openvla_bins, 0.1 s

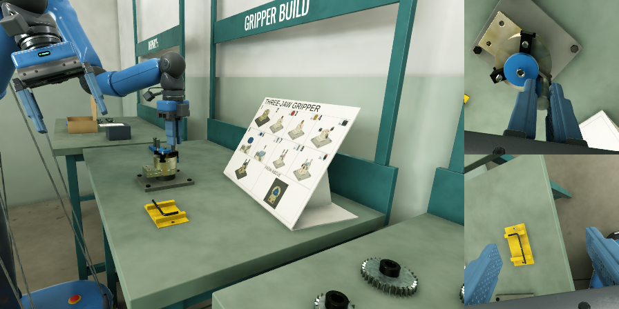R -287 -69 509, 36 93 7, -87 36 -35, 94. L -179 -43 874, -3 97 24, 51 -19 84, 16. Base. Camera 305, 3 -97 -24

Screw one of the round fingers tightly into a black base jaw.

128 128 128 128 128 128 255 128 128 128 126 170 138 0 128 128 128
